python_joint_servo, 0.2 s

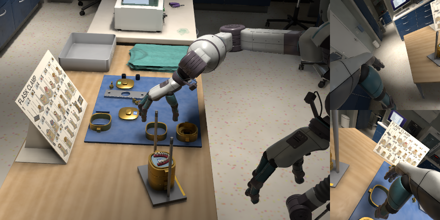R joints 99 45 -74 113 45 -82 67, 750 -123 105, 0 1 -100, 100 -2 0, 102, tips 21 -3 153, 33 119 154, 9 119 155. L joints 83 111 -38 136 81 -73 58, 475 491 322, 1 0 -100, -92 -39 -1, 119, tips 22 14 152, 30 -130 154, 6 -130 154. Torso joints 434. Base. Camera 792 1243 1019, -4 -84 -54, -100 2 4
right.servo_j([1.719, 0.790, -1.288, 1.972, 0.785, -1.426, 1.162])
right.gripper.move(0.102)
right.move_thumb(0.021, -0.003, 0.153)
right.move_index(0.033, 0.119, 0.154)
right.move_middle(0.009, 0.119, 0.155)
left.servo_j([1.445, 1.934, -0.658, 2.370, 1.417, -1.271, 1.008])
left.gripper.move(0.119)
left.move_thumb(0.022, 0.014, 0.152)
left.move_index(0.030, -0.130, 0.154)
left.move_middle(0.006, -0.130, 0.154)
torso.move(0.434)
base.move(0.000, 0.000, 0.000)

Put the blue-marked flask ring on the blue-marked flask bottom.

right.servo_j([1.690, 0.802, -1.293, 1.949, 0.756, -1.396, 1.163])
right.gripper.move(0.101)
right.move_thumb(0.021, -0.003, 0.154)
left.servo_j([1.445, 1.935, -0.659, 2.369, 1.417, -1.272, 1.007])
